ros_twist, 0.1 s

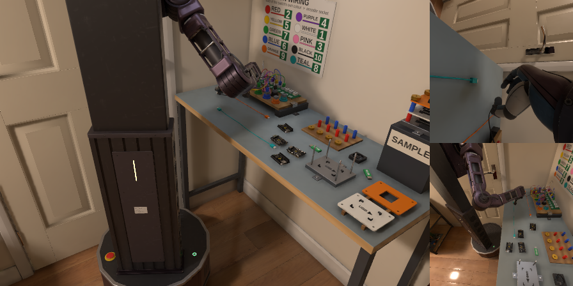R 255 -336 880, 62 -6 -78, 20 98 8, 12, tips 14 22 90, 15 56 92, 5 36 62, -9 34 55, -18 33 50. Base. Camera -1058 -228 1446, 85 -4 -53, -4 -100 1

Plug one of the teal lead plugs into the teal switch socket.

twist: {linear: {x: 0.007, y: 0.058, z: -0.064}, angular: {x: -0.23, y: -0.44, z: 0.77}}
gripper: {position: 0.012}
thumb: {thumb_x: 0.000, thumb_y: 0.000, thumb_z: 0.000}
index: {index_x: 0.000, index_y: 0.000, index_z: 0.000}
middle: {middle_x: 0.000, middle_y: 0.000, middle_z: 0.000}
ring: {ring_x: 0.000, ring_y: 0.000, ring_z: 0.000}
little: {little_x: 0.000, little_y: 0.000, little_z: 0.000}
cmd_vel: {linear: {x: 0.000, y: 0.000}, angular: {z: 0.00}}
